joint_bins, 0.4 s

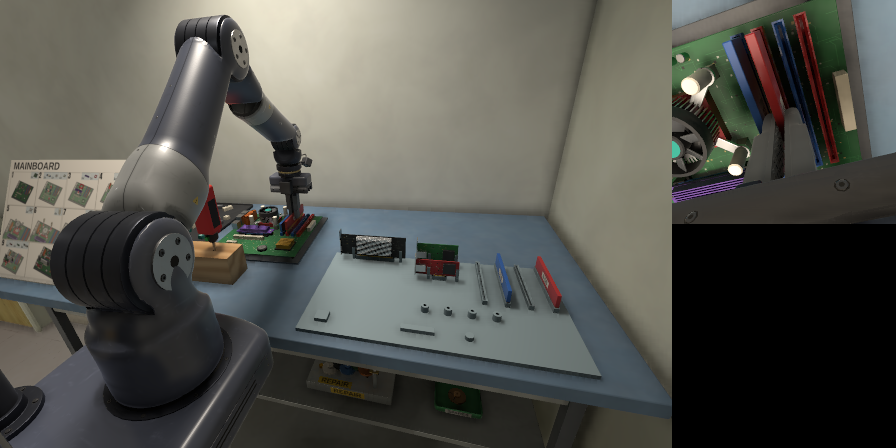R joints -4 56 63 1 61 2, 622 49 59, 0 2 -100, 2 -100 -2, 5. Torso joints 539. Base. Camera -183 -334 424, 86 28 -42, 27 -96 -7

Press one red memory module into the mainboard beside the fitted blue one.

128 132 129 128 123 128 0 128 128 128 128
